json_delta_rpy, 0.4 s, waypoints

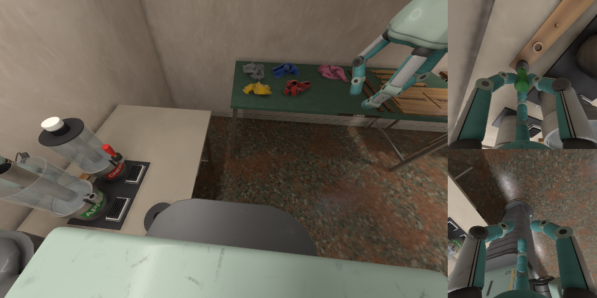R 383 -250 1353, 0 0 -100, -82 -58 0, 32, tips 0 -24 147, 21 12 146, -21 12 146. L 264 765 926, 0 -1 -100, 88 -48 0, 19, tips 0 17 146, 16 -9 146, -14 -9 146. Base. Camera 98 10 1527, 58 6 -81, 10 -100 0

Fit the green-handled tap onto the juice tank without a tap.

{"right": {"position": {"x": -0.1, "y": -0.3, "z": 0.0}, "grip": 0.22, "index": {"index_x": 0.3, "index_y": 0.1, "index_z": 0.1}, "middle": {"middle_x": 0.6, "middle_y": 0.9, "middle_z": -0.6}}, "left": {"position": {"x": 1.0, "y": -1.0, "z": 60.0}, "rotation": {"roll": 0.0, "pitch": 0.1, "yaw": -1.6}, "grip": 0.03, "thumb": {"thumb_x": 0.0, "thumb_y": -14.1, "thumb_z": -7.1}, "index": {"index_x": -18.1, "index_y": 10.0, "index_z": -10.1}, "middle": {"middle_x": 18.1, "middle_y": 11.0, "middle_z": -11.1}}, "base": {"forward": 0.2, "left": -0.1, "turn_left": 0.0}}
